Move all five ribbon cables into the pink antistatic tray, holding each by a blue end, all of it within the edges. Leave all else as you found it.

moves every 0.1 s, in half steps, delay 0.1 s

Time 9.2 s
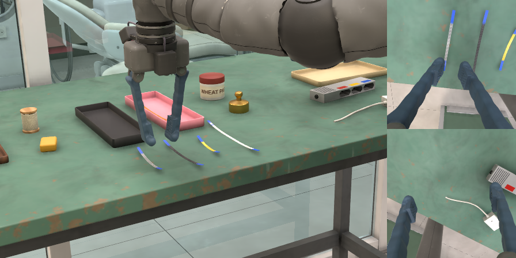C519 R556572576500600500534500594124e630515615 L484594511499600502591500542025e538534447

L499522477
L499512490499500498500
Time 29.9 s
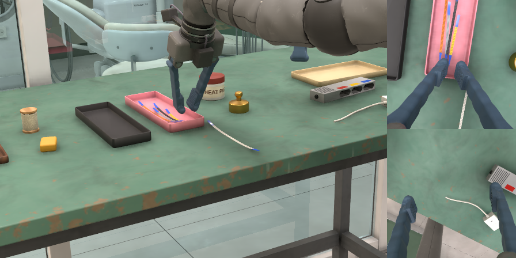C519 R556572576500600500534500594124e630515615 L495594565484593532589500545012e549537473

L587484393473502484500
L589494386469502482500
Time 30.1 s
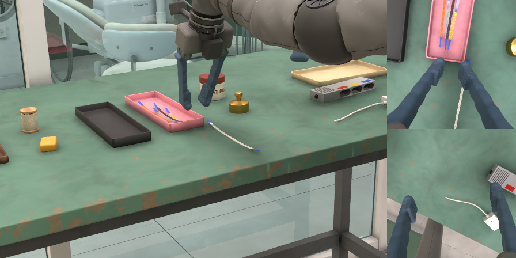C519 R556572576500600500534500594124e630515615 L501591558485595528589501545025e545539464

L589502386467502484500
L590510387467502484500
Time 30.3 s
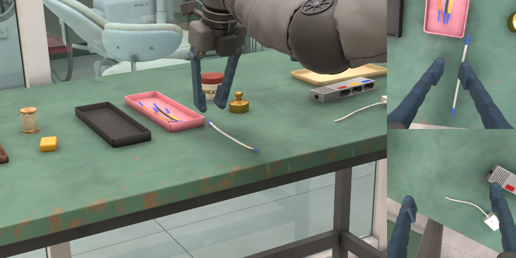C519 R556572576500600500534500594124e630515615 L508590548490597520589500545025e542540457

L584520395470502484500
L573526407477502486500
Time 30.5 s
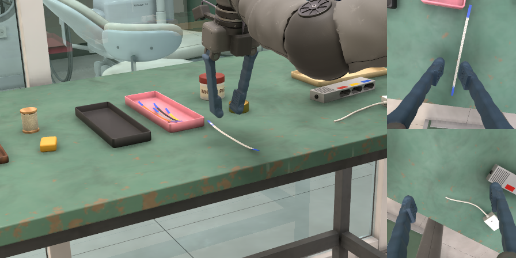C519 R556572576500600500534500594124e630515615 L516591539493599511590501545025e540539451

L553530433484502490500
L534532457491500492500
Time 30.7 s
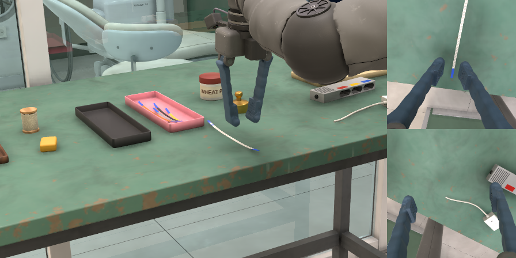C519 R556572576500600500534500594124e630515615 L522593530497600504590501544025e539539446

L518524479
hold
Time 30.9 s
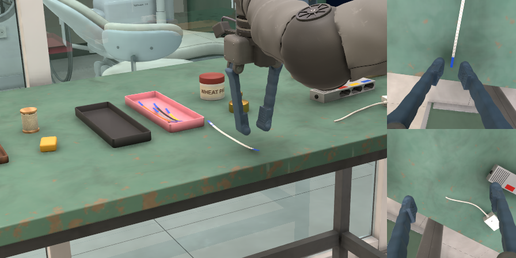C519 R556572576500600500534500594124e630515615 L526595526499600501590501544025e538540443

L503504497499500498500
hold
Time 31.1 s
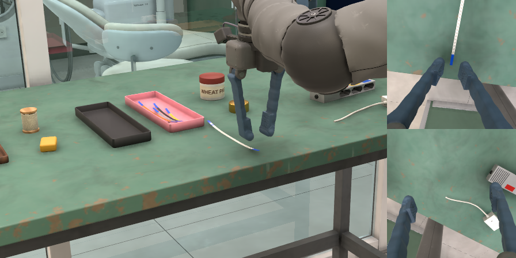C519 R556572576500600500534500594124e630515615 L526597525500600501590500544025e539541442

hold
L500510500
